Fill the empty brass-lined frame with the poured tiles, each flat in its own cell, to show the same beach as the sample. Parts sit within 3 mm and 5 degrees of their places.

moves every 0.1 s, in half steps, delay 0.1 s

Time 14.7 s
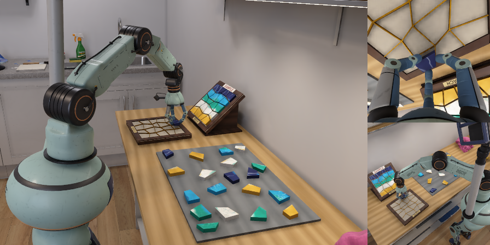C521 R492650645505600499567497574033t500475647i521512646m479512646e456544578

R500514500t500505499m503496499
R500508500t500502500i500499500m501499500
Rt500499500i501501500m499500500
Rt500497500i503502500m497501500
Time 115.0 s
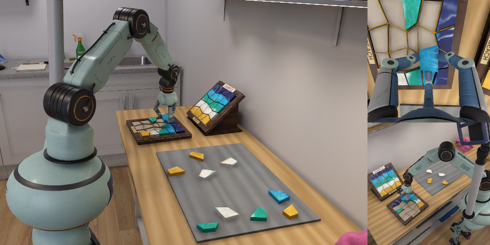C521 R480644644495597525598509483041t500471646i526515646m476514646e453528569

R472502574506526508500
R480506553504520505500
R487510534502512504500
R496508520502506504500
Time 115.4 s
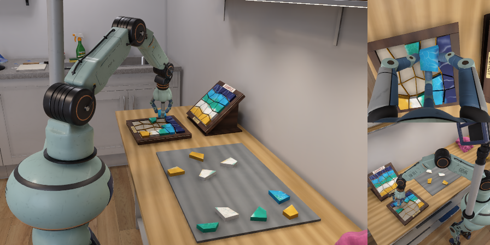C521 R474645661494596528592516464041t500471646i526515646m476514646e450536576

R497504508
R499500503502502499500
hold
hold
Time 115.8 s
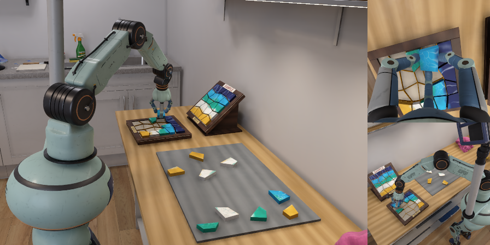C521 R473646664494596529590517461041t500471646i526515646m476514646e450538578

hold
hold
R498508496502500499500
R498516495503502501500
R498522496
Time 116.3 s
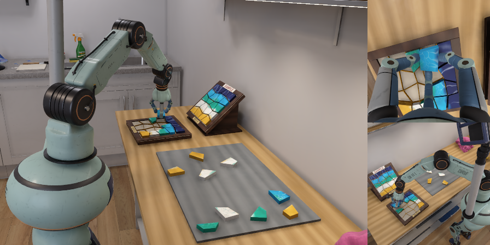C521 R473646664495595530590517461041t500471646i526515646m476514646e450538578

R500524500
R500520500
R500514500t500503499i496496498m502499499
Rt500501500i499499500m501500500
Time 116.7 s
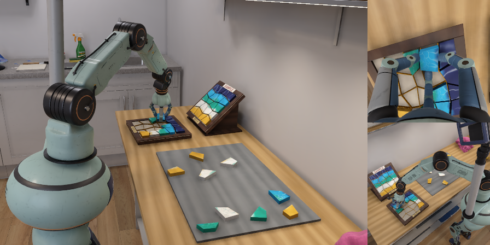C521 R473651663494595530590518460041t500471646i526515646m476514646e450540579

R500502500t500499500i501501500m499501500
Rt500497500i503502500m497502500
Rt500496500i504502500m496502500
hold
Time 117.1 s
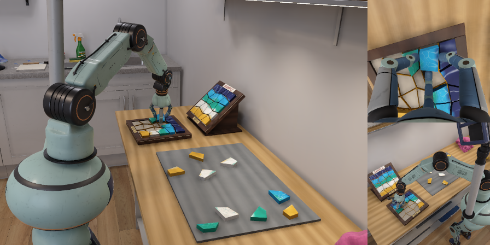C521 R473652663494595530590518460044t500470646i527516647m475514646e450540579

Rt500498500i501501500m497502500
hold
Rt500499500
hold
hold
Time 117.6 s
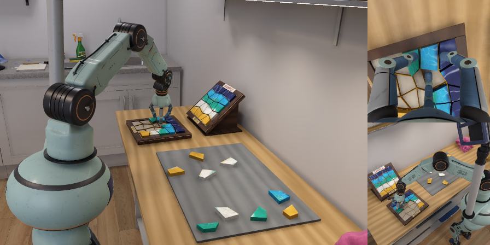C521 R473652663494595530590518460052t500466646i530517647m471517646e450540579

hold
R500486500
R501470497
R508464488499498498500
R514468474498492496500i499499500
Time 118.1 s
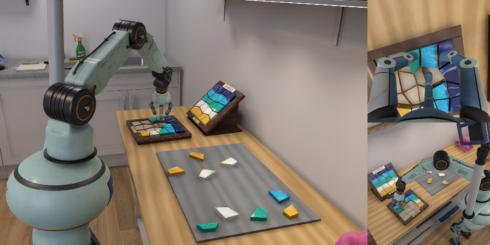C521 R473648663494595530590518460052t500466646i530517647m471517646e450538578

R527478457499486494500t500504499i495497499m505497499
R538492439498482495500t500500501i500499500m500500501
R546500422497478493500t500503499i496498499m504498499
R553500414497476493500t500500501i501501500m499500500
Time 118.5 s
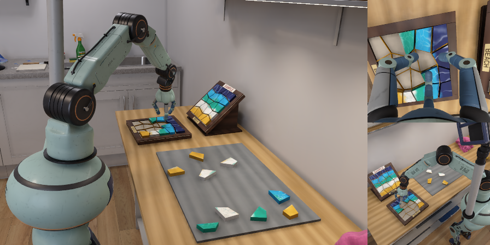C521 R480644652495596529595514471048t500467647i527516646m472516647e452531572

R556500411496474491500
R554500412496474491500
R554500412496474491500
R554500412496474491500
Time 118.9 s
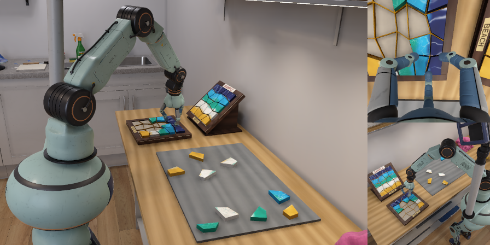C521 R491644632496596526599507490048t500468647i528516646m472516646e458525563

R554500412495472494500t500500499
R555502409495472494500
R555500409494474492500
R555500409494474492500
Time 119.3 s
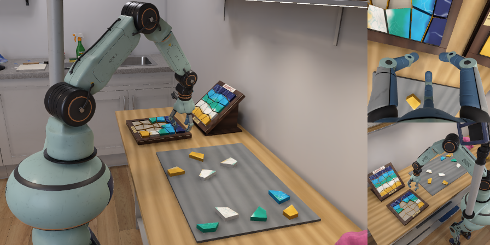C521 R503644612497597523599501510048t500468646i528516646m472516646e464521553

R554500410497472493500
R554500412497472493500
R555500409495474494500
R556500411495474494500
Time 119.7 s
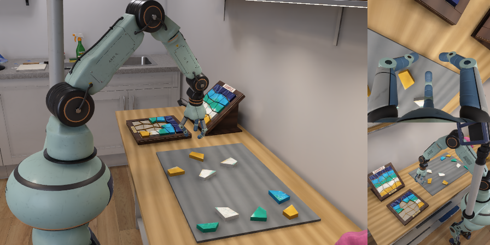C521 R515644592497598520595496531048t500468646i528516646m472516646e469518544

R554500412495472494500
R554500412495472494500
R555500409495474494500
R554500412495474494500
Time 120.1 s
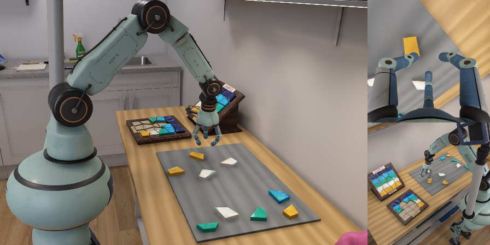C521 R527644572498599517586493550048t500468646i528516646m472516646e474518535

R556500411495472494500
R554502410496472495500
R554502412496474495500
R555500409493474494500
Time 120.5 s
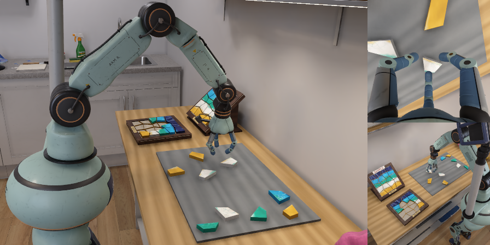C521 R539644551498599514573492567048t500468646i528516646m472516646e480520526

R556500411493474494500
R554500412496472495500
R556500411496472495500
R555500409494472496500
